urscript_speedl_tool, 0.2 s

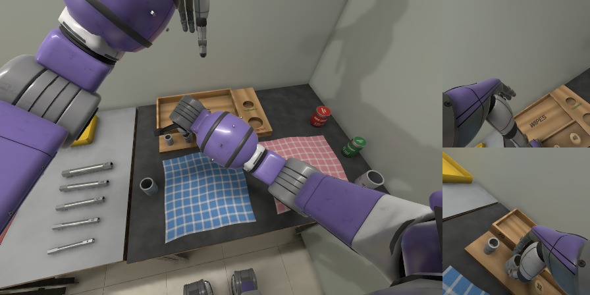R -125 508 397, 1 100 0, -33 0 95, 22, tips 15 29 124, 21 65 125, 3 68 125, -12 62 122. L -51 208 447, 0 100 0, 20 0 -98, 96, tips 15 12 123, 21 -106 124, 4 -106 125, -13 -107 122. Base. Head -11 56. Camera 557, 0 83 56, 100 0 0

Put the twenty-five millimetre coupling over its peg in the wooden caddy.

speedl(in_tool([0.003, 0.000, 0.005, 0.00, 0.00, 0.00]), a=5) # right
rq_move(201) # right
set_thumb([0.000, -0.081, 0.025]) # right
set_index([0.001, 0.050, 0.015]) # right
set_middle([-0.005, 0.040, 0.014]) # right
set_ring([0.000, 0.005, 0.000]) # right
speedl(in_tool([0.000, 0.000, 0.000, 0.00, 0.00, 0.00]), a=5) # left
rq_move(0) # left
set_thumb([0.000, 0.000, 0.000]) # left
set_index([0.000, 0.000, 0.000]) # left
set_middle([0.000, 0.000, 0.000]) # left
set_ring([0.000, 0.000, 0.000]) # left
set_base([0.000, 0.000, 0.00])
set_head([0.00, 0.00])
